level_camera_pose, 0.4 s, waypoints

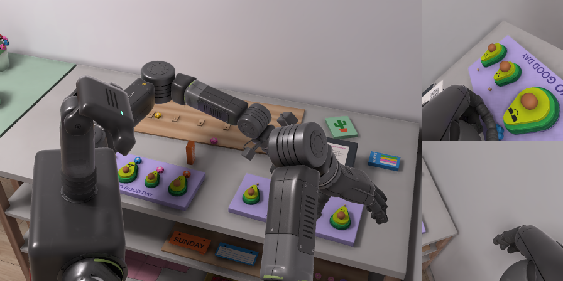R 213 706 643, 0 100 0, 98 0 21, 96, tips 15 -12 123, 21 106 124, 4 106 125, -13 107 122, -28 104 102. L 176 1011 1023, 1 100 0, -92 1 38, 0, tips 18 -40 105, 20 -51 106, 7 -43 71, -10 -40 63, -21 -39 57. Base. Camera 1034, -2 63 77, 100 3 0
R553677411500600500598500521096t500500500i500500500m500500500r500500500l500500500 L544753506501600500408501538000t500500500i500500500m500500500r500500500l500500500 B500500500

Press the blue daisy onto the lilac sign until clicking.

L544756506500600500408500538000t503481488i504517488m500500495r500500496l501499497
